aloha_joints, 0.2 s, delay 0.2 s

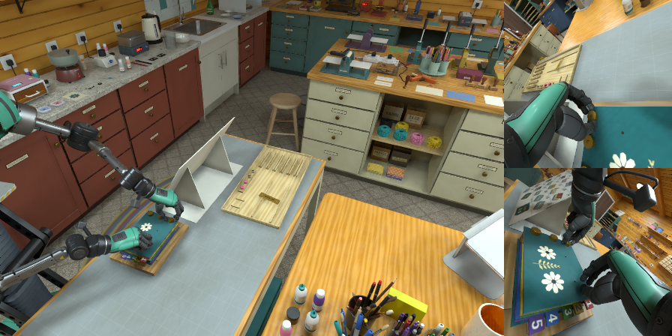R joints 28 14 -49 85 23 -31 5, 517 75 81, 32 28 -91, 66 62 42, 3, tips 15 38 124, 23 56 126, 6 56 126, -10 40 66, -21 39 60. L joints 40 38 -51 88 20 -70 62, 558 218 80, 0 0 -100, -94 -34 0, 19, tips 14 -29 124, 23 -64 126, 6 -63 125, -10 -41 57, -22 -40 52. Torso joints 352. Base. Camera 988 -568 977, -12 78 -61, 99 17 1
[0.692, 0.660, -0.893, 1.539, 0.343, -1.222, 1.087, 0.20, 0.014, -0.029, 0.124, 0.023, -0.064, 0.126, 0.006, -0.063, 0.125, -0.010, -0.041, 0.057, -0.022, -0.040, 0.052, 0.481, 0.250, -0.863, 1.490, 0.394, -0.541, 0.093, 0.03, 0.015, 0.038, 0.124, 0.023, 0.056, 0.126, 0.006, 0.056, 0.126, -0.010, 0.040, 0.066, -0.021, 0.039, 0.060, 0.352, 0.000, 0.000, 0.000]

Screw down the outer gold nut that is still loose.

[0.768, 0.318, -0.802, 1.228, 0.062, -1.734, 1.700, 0.25, 0.015, -0.029, 0.124, 0.023, -0.066, 0.125, 0.006, -0.066, 0.125, -0.010, -0.040, 0.064, -0.021, -0.039, 0.059, 0.480, 0.248, -0.868, 1.471, 0.395, -0.533, 0.089, 0.17, 0.013, 0.025, 0.127, 0.023, 0.055, 0.125, 0.006, 0.055, 0.126, -0.010, 0.041, 0.066, -0.021, 0.039, 0.060, 0.351, 0.000, 0.000, 0.000]
